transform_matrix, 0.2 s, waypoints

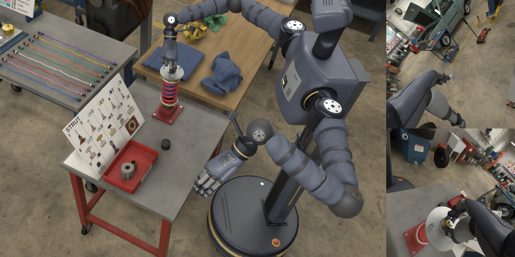R 538 -355 313, -1 -1 -100, 2 100 -1, 12, tips 15 33 124, 24 60 125, 7 61 124, -10 43 56, -22 42 51. L 470 430 551, 0 0 -100, -91 -42 0, 96, tips 15 12 123, 21 -106 124, 4 -106 125, -13 -107 122, -28 -104 102. Base. Camera 694 1038 1512, -14 -64 -76, -99 8 11
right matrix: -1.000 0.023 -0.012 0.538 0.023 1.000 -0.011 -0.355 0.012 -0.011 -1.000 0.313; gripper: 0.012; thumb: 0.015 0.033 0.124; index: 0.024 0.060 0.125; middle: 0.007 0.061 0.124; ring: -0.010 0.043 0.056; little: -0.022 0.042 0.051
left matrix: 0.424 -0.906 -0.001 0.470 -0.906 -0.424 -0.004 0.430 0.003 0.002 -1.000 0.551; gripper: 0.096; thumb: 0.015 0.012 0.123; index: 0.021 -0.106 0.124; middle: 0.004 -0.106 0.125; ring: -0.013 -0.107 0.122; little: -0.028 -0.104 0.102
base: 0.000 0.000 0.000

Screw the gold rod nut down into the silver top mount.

right matrix: -0.903 0.430 -0.003 0.538 0.430 0.903 -0.004 -0.355 0.001 -0.005 -1.000 0.315; gripper: 0.000; thumb: 0.017 0.048 0.119; index: 0.022 0.054 0.123; middle: 0.006 0.053 0.121; little: -0.021 0.042 0.051
left matrix: 0.424 -0.906 0.000 0.470 -0.906 -0.424 -0.003 0.430 0.003 0.001 -1.000 0.552
